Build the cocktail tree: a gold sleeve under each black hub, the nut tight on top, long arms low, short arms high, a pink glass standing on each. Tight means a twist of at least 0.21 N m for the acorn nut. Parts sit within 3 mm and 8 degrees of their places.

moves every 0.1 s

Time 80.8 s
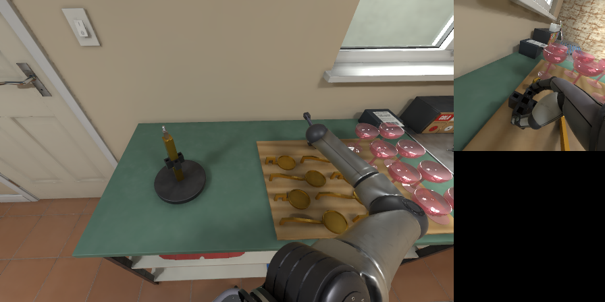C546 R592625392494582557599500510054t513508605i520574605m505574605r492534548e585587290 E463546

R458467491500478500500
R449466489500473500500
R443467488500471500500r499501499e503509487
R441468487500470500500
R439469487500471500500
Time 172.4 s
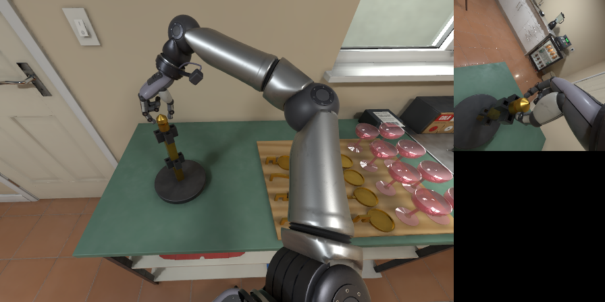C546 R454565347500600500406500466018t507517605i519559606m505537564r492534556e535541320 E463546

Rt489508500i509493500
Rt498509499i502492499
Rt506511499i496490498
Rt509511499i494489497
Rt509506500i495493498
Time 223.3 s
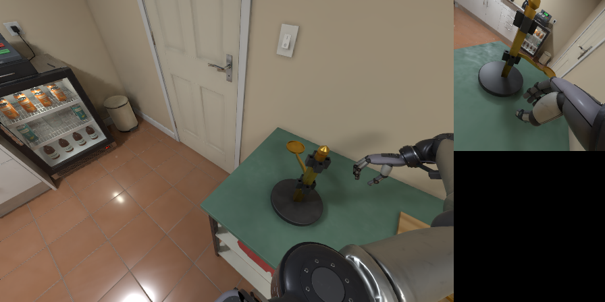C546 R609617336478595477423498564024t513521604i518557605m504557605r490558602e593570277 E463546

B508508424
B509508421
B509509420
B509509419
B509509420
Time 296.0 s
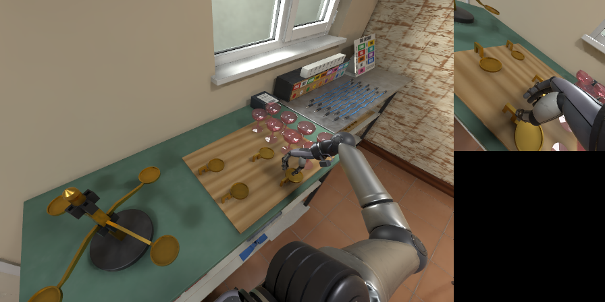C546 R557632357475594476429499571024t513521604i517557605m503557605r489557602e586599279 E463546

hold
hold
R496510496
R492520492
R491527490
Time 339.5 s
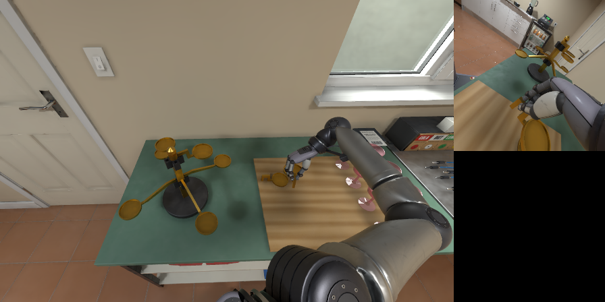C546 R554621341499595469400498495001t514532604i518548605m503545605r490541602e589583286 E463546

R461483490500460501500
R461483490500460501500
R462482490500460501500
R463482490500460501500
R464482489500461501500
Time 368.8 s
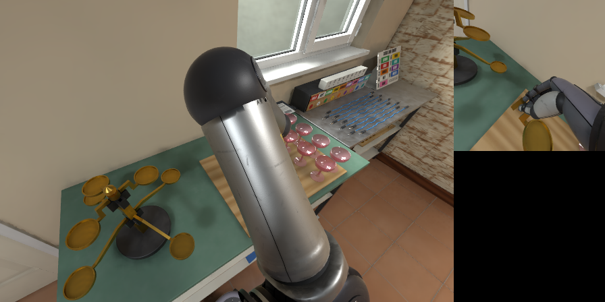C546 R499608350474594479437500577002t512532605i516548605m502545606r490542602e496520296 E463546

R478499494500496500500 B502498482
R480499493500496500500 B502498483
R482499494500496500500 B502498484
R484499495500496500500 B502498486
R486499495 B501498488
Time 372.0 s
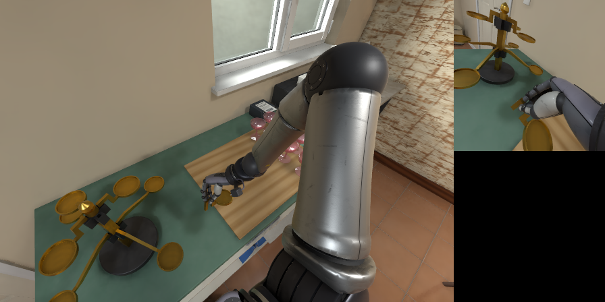C546 R482626321474588461413496549002t512532605i516548605m502545606r489542602e535522307 E463546

R492504481496487504500e549529511
R492502485496488504500e538528510
R492500488496488504500e529527509
R493499492495488504500e523527508
R493498498495490504500e521529508
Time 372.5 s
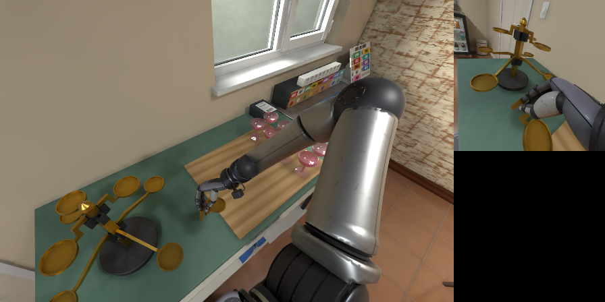C546 R479627315476583450406493533002t512532605i516548605m502545606r489542602e552534312 E463546

R495497505494492504500e522532507
R496496512494495504500e524535505
R498496519494498504500e525539503
R500495525494502503500e526542500
R504495531494506503500e526543497
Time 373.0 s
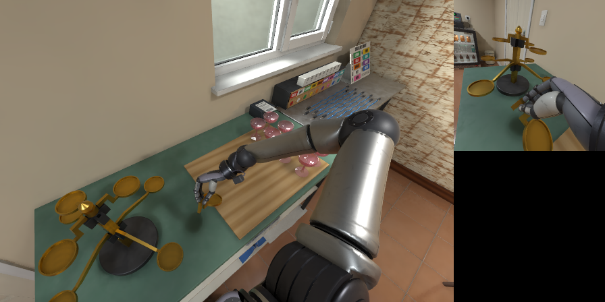C546 R477625322474576441405490529002t512532605i516548605m502545606r489542602e562550314 E463546

R507495533495509503500e526541493
R510495533496510503500e521535492
R511495530497511503500e516527492
R511496527497510502500r501496498e514522492
R511496523498509502500
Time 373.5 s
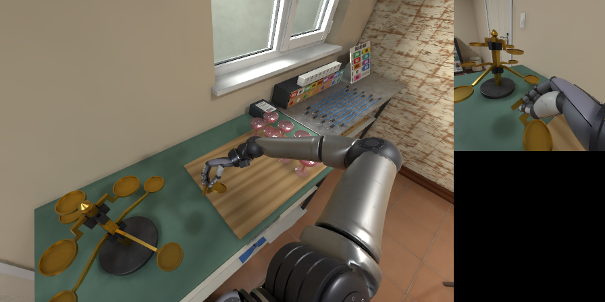C546 R481623336462571441411488544002t512532605i516548605m502545606r489542602e571564311 E463546

R510497519498508502500
R508497514499506501500
R504498507
R501499502500501500500
hold
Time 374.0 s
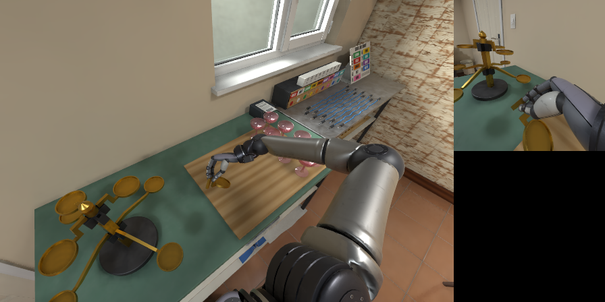C546 R484622341457570443414488550002t512532605i516548605m502545606r489542602e573567309 E463546

hold
hold
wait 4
R492491494501503499500
R484482489502507498500
R476470486503513496500
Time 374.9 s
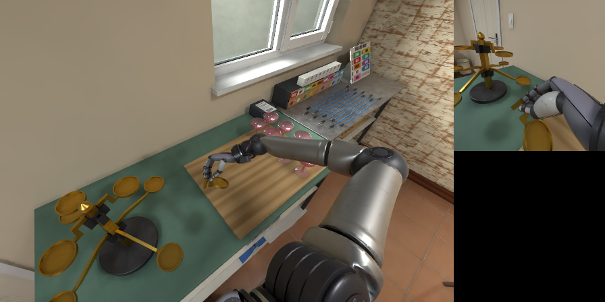C546 R481619339455571446417488554002t512532605i516548605m502545606r489542602e575568308 E463546

R470462486505519495500
R467458487506522494500
R466458489506523495500
R466462489506523494500e489475511
R464466488505523494500
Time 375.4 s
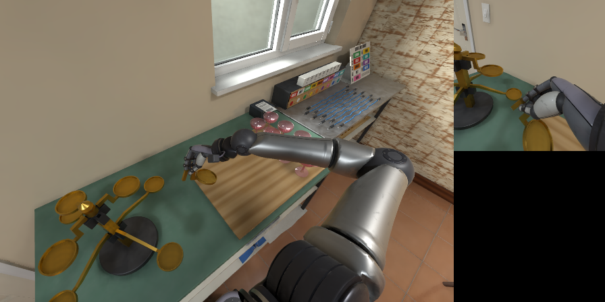C546 R467603334449580468437490577002t512532605i516548605m502545606r489542602e576568306 E463546

R463469486504523493500
R459471483504525493500
R454472478504527492500
R449475471504530491500e415428512
R447479463503531490500
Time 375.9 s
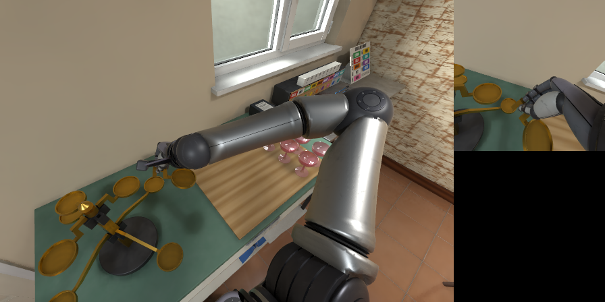C546 R448591326453588493470491595002t512532605i516548605m502545606r489542602e553540314 E463546

R448486456502531490500
R452492450500530490500
R458497445500528490500
R464502443499526490500e410484461
R471506447498523491500e425496463
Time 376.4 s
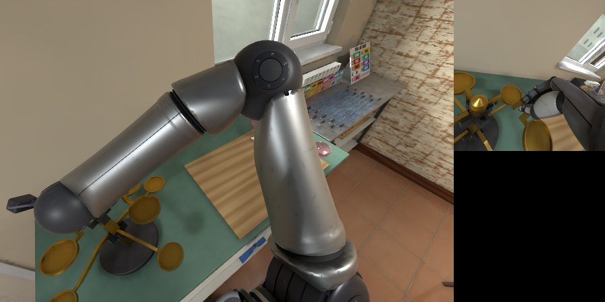C546 R430589305468594511513492599002t512532605i516548605m502545606r489542602e508520303 E463546

R479508458498517493500e445503471
R487508472499511495500e465505480
R494504486
R498501495499502499500
hold
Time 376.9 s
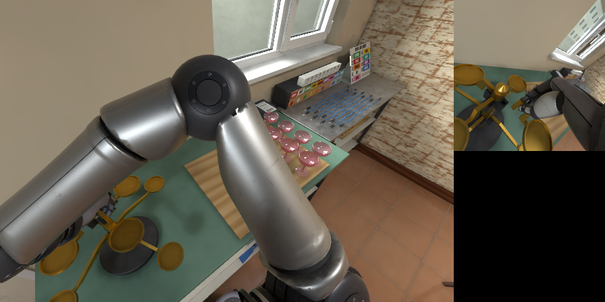C546 R425591295475596514526493596002t512532605i516548605m502545606r489542602e493521295 E463546

hold
hold
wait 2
R501500500
hold
hold
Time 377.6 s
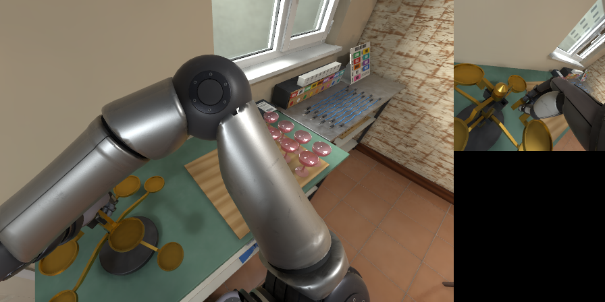C546 R425591295475596513525493596002t512532605i516548605m502545606r489542602e493521295 E463546

R500499500
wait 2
R494502503498496501500
R489504507495493502500
R487505509494492503500
R488505509495494504500
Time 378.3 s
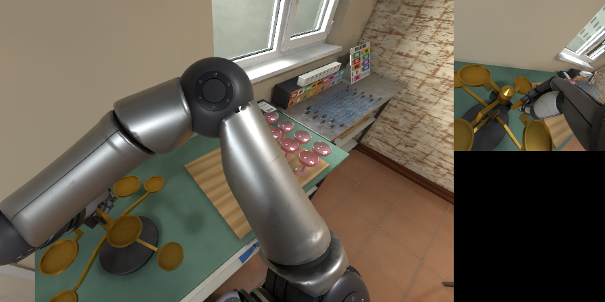C546 R422593298472596506518499598002t512532605i516548605m502545606r489542602e494523298 E463546

R492503505497497503500
R496501502
hold
R499500499
hold
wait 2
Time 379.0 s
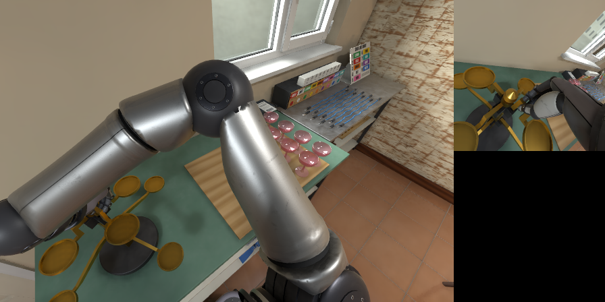C546 R420593299470595504517501599002t512532605i516548605m502545606r489542602e494524299 E463546

hold
hold
R501499499
hold
Rt499529485m502491496
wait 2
R500500498500499501500
R500501498
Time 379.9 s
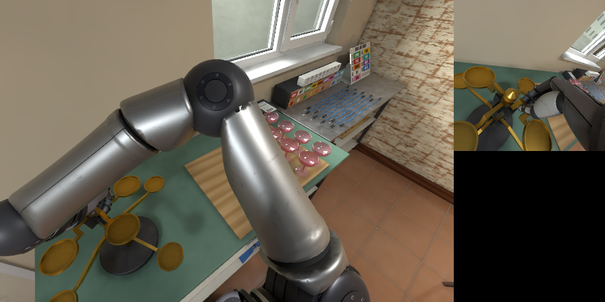C546 R420594299469595504516501599002t512532605i516548605m504545606r489542602e494524299 E463546

R500502498
R501503499501500500500
R501503499
R502502500
R503500500
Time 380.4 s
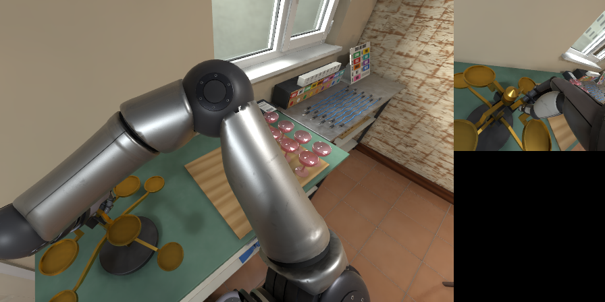C546 R420595299469595505516501599002t512532605i516548605m504545606r489542602e494524299 E463546

R503500500
R501500499501500499500
R498501498502500497500
R497501497503500495500
R496501497503500494500
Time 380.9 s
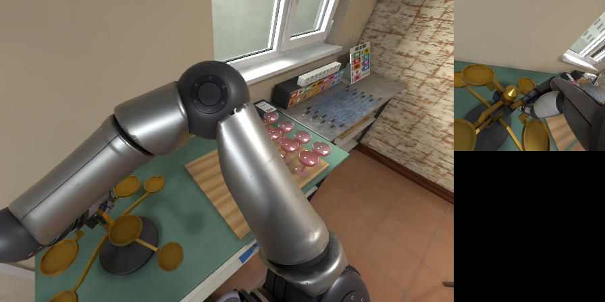C546 R420595298473596507516497599002t512532605i516548605m504545606r489542602e493524298 E463546

hold
hold
R500499499500500499500
Re499502503
hold
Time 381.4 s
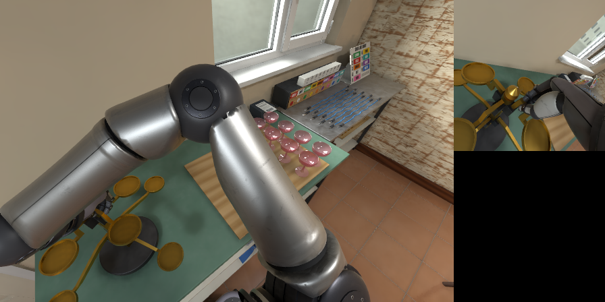C546 R420596298476597508516496599002t512532605i516548605m504545606r489542602e491525297 E463546

hold
hold
R498500498501501495500
R496501498502502491500
R496505498502502491500
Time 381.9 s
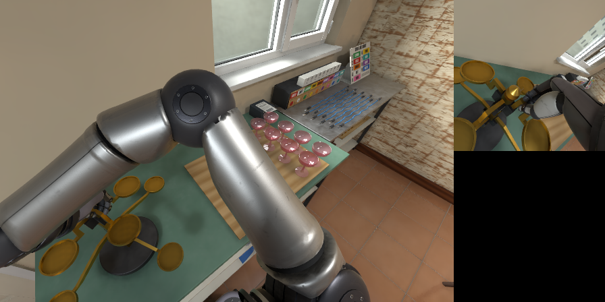C546 R419596298482598510517494598002t512532605i516548605m504545606r489542602e489526296 E463546

R498508498
R499511499
R500512500
R500511499
R500508499
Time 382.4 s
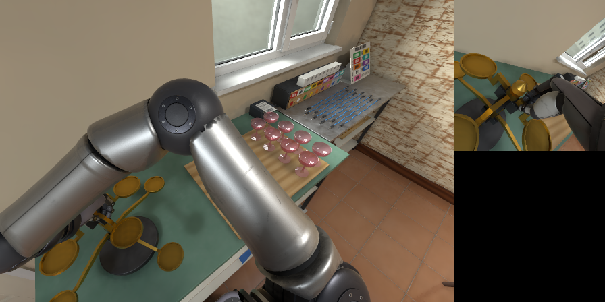C546 R419601298485598510518493598002t512532605i516548605m504545606r489542602e485528295 E463546

hold
hold
R500500499500500499500
Rt500528485r501495498
hold
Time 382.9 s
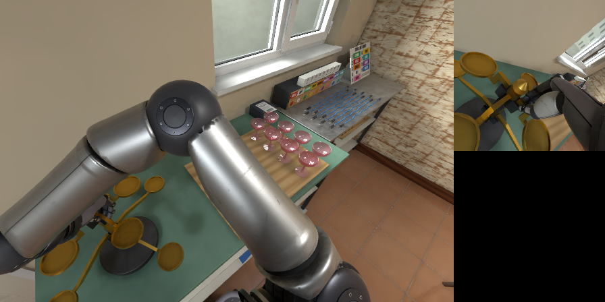C546 R419602298485598510518492598002t512532605i516548605m504545606r489542602e485528295 E463546

Rt500522490i500488495m500493496r501496498
Rt499508498i500496499m500498499r500499499
Rt500499500i500501500m500501500r500501500
Rt500498500i500502500m500502500r500503500
Rt500497500i500503500m500503500r500504500
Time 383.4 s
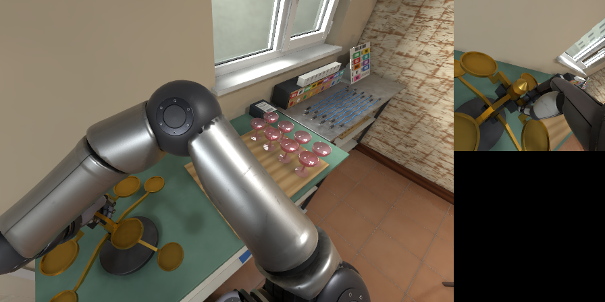C546 R419602298485598510517492598006t513529605i516550605m504547606r489544602e485528295 E463546

Rt499496500i500504500m500504500r500505500
Rt499491499i500510500m500511499r500514500
Rt500493499i501507500m500509499
Rt500495500i501503500m499506499r501508500
Rr501503500
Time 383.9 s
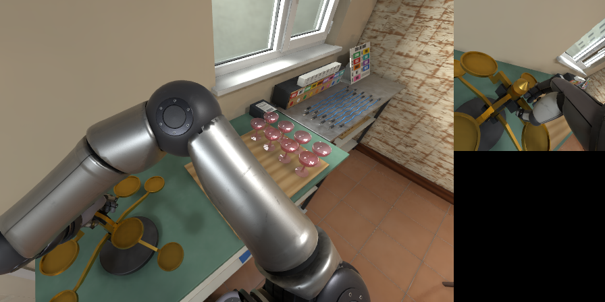C546 R419602298485598510517492598024t512521605i517557605m504557605r489557602e485528295 E463546

hold
hold
R503484498t500501500e507495501
R505468496e514488500
R507459495e517484498
R507462495e515485497
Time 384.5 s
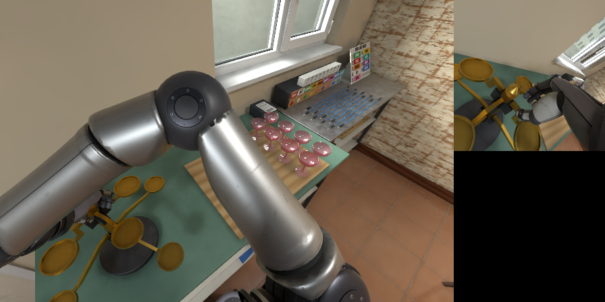C546 R420593297485598510517492598023t512521605i517557605m503557605r490558602e488525295 E463546

R504475496e510491498
R501487498
hold
hold
hold
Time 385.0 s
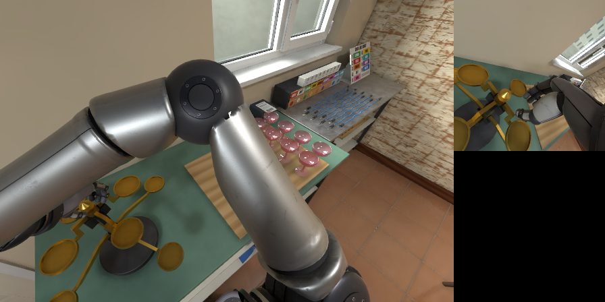C546 R421587296485598510517492598023t512522605i517557605m503557605r490558602e491522294 E463546

Ri500501500
Rt500494501i501509501m500503501
Rt500477500i501527498m500518500r499510501
Rt500460494i500542491m500535496r499525499
Rt500456486i500539487m500545487r500542491
Rt499469486i500528486m500533488r501539488
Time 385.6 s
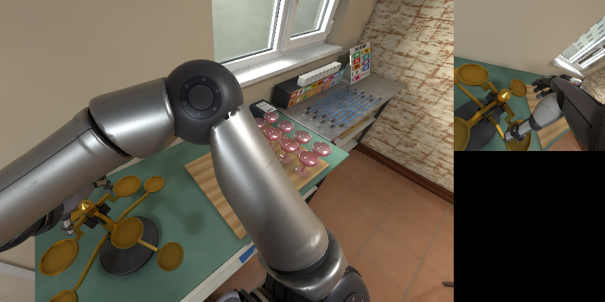C546 R421587296485598510517492598080t512480598i518601597m503597599r489590599e491522294 E463546

Rt500483487
Rt501494493i500506495m500509494r500511494
Rt501497496r500507495
R502499500t500502502i500495504m500496504r500495504
R508498504500501500500t500509509i500488509m500488509r500493505
